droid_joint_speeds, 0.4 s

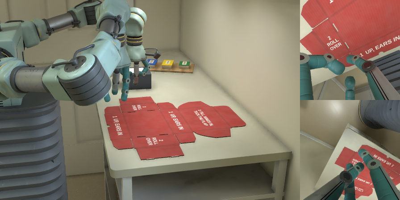R joints 102 51 -72 121 -122 140 111, 383 -241 226, 0 0 -100, 0 100 0, 38, tips 0 25 137, 22 18 157, -24 13 157. L joints 102 30 -95 98 -114 109 -57, 502 125 137, 0 0 -100, 0 -100 0, 10, tips 0 0 147, 17 -9 108, -17 -9 108. Torso joints 338. Base. Camera 257 -1328 641, 19 91 -37, 98 -21 0

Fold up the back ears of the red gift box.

[0.00, 0.00, 0.00, 0.00, 0.00, 0.00, 0.00, 0.90, 0.000, -0.054, 0.035, -0.013, -0.016, -0.050, 0.015, -0.009, -0.050, 0.00, 0.00, 0.00, 0.00, 0.00, 0.00, 0.00, 0.93, 0.000, 0.000, 0.000, 0.000, 0.000, 0.000, 0.000, 0.000, 0.000, 0.000, 0.000, 0.000, 0.000]
